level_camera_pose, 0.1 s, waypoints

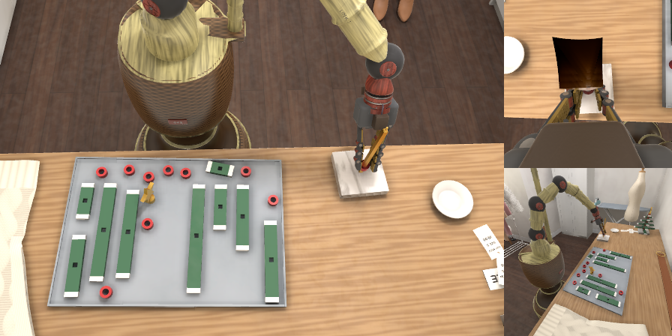R 335 1002 500, 5 89 -45, -99 0 -11, 25. Base. Camera 1080, 3 90 43, 100 -4 0
R584750375505589455401500489025 B500500500

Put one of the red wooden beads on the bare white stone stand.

R584757375504589455401500489000
